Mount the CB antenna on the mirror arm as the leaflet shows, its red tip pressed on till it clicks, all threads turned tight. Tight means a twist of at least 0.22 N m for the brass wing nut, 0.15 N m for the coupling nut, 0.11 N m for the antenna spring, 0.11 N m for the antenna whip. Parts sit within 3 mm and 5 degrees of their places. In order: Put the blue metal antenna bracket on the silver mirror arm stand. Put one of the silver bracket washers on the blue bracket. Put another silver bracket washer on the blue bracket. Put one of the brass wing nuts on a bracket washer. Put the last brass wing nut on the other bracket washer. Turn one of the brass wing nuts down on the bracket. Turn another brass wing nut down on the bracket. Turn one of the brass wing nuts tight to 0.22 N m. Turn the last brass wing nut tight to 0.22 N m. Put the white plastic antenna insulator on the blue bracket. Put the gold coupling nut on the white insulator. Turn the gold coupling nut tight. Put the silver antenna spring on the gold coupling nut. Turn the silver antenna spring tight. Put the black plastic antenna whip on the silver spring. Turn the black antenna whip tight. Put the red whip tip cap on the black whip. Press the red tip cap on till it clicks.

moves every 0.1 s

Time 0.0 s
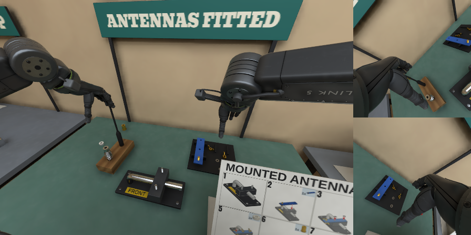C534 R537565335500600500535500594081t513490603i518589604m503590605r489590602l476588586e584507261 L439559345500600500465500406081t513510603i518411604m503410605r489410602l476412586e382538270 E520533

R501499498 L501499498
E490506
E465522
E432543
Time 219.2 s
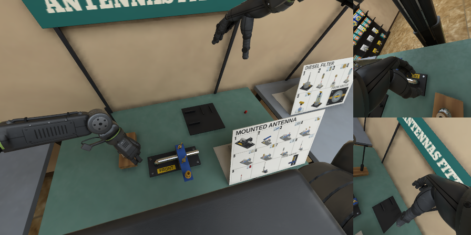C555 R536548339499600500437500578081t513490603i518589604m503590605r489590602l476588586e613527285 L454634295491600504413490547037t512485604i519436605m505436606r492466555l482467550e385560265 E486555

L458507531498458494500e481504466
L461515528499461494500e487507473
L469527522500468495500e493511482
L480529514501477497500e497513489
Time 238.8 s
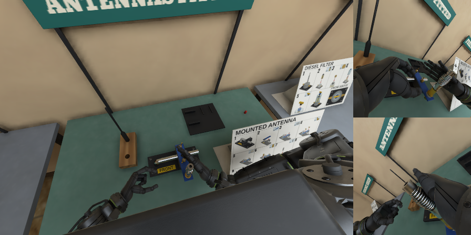C555 R502632283402500481481500598024t547587563i523619583m504629586r485622582l467603571e605590284 L480635274592534519520500402036t512485605i520437605m505436605r491466555l482467550e399599189 E486555

R501500500
R502501500
hold
hold
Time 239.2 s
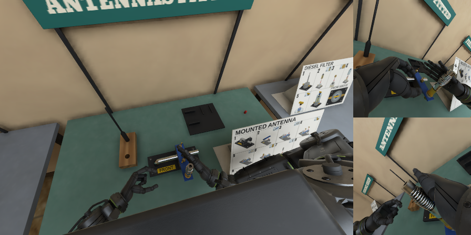C555 R503632283402500481481500598024t547587563i523619583m504629586r485622582l467603571e606590284 L480635275592534519520500402036t512485605i520437605m505436605r491466555l482467550e399599189 E486555

hold
R489499495501500499500
R483499487
R497499469
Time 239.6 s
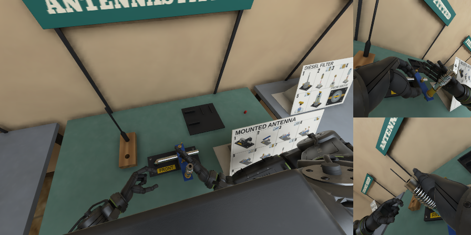C555 R500632281402500481481500598024t547587563i523619583m504629586r485622582l467603571e604592284 L480635275592535519520500402036t512485605i520437605m505436605r491466555l482467550e399599189 E486555

R520499451
R533499441t501500500
R539498445501501500500
R531498466i500501499
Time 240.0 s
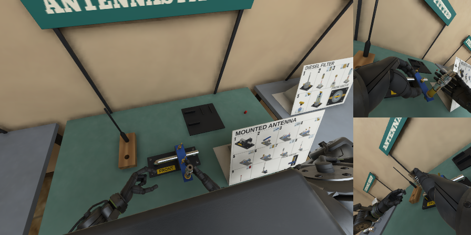C555 R511632266402501482482500598026t546588562i523623578m504631584r485622582l467604570e609590276 L480635274592534519520500402036t512485605i520437605m505436605r491466555l482467550e399599188 E486555

R516499491t501499502i500497504m500497503
R495500520i499496504m500497503e497496510 L500500500
R476500544t501500500i499497503e489501520
R460500557i499497503e481507526
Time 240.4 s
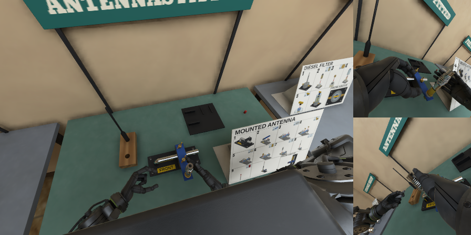C555 R510632273402500481481500598023t547587563i522618585m504628586r485622582l467603571e610589279 L480635275592534519520501402036t512485605i520437605m505436605r491466555l482467550e399600189 E486555

R452499559i500500499m500501499e476512527
R455499545t499500500i501503496
R464498526
R483499499
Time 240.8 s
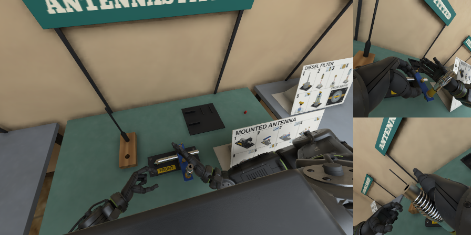C555 R497632287402500481481500598023t547587562i522617585m504629586r485622582l467603571e602593285 L480635275592534519520500402036t512485605i520437605m505436605r491466555l482467550e399599189 E486555

R501499475
R520499452t499500500
R533499436t501500500e518497475
R541499432
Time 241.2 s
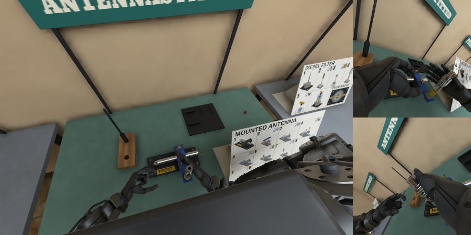C555 R503632273402500480480500598022t545589561i522618585m504629586r485622582l467603571e605592280 L480635274592535519520500402036t512485605i520437605m505436605r491466555l482467550e398599187 E486555

R541498442t501500501
R531499466t501498502
R516499491t501499502i500498501
R496500520i499496504
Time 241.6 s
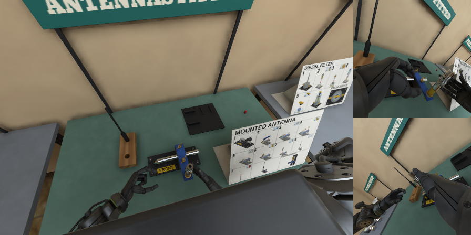C555 R514632266402500482482500598026t548587563i523621581m504629585r485622582l467603571e611589276 L480635275592534519520501402036t512485605i520437605m505436605r491466555l482467550e399599189 E486555

R477500542t494502500i499496504
R461500556t497501500i499500499e482508524
R453499558t500500499i500500499e475512528
R455499545t503499500i500503496
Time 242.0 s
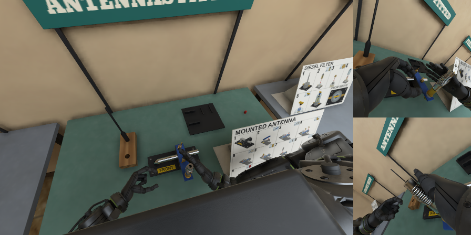C555 R502632283402500481481500598023t545588562i522617586m504629585r485622582l467603571e606590282 L480635275592534519520500402036t512485605i520437605m505436605r491466555l482467550e399599189 E486555

R463498526i501503496
R482499499
R501499474
R521500451
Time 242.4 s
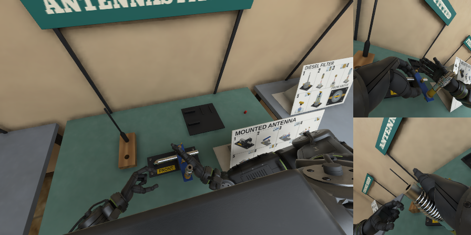C555 R497632283402500480480500598023t546587563i522618585m504629585r485622582l467603571e601593284 L480635274592535519520500402036t512485605i520437605m505436605r491466555l482467550e398599187 E486555

R534500435
R541499433e520494473
R541499442e518491478
R531498466
